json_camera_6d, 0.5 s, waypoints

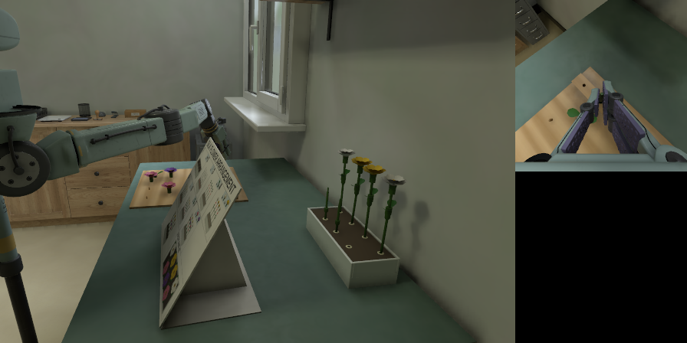R -141 -77 1427, 30 64 71, 84 18 -52, 4. Base. Camera 465, 2 -95 -31
{"arm": {"position": [-0.141, -0.077, 1.427], "rotation": [0.458, -0.746, 0.483, 0.837, 0.179, -0.517], "gripper": 0.004}, "base": [0.000, 0.000, 0.000]}

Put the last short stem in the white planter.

{"arm": {"position": [-0.140, -0.119, 1.415], "rotation": [0.458, -0.749, 0.479, 0.837, 0.183, -0.515], "gripper": 0.000}, "base": [0.000, 0.000, 0.000]}
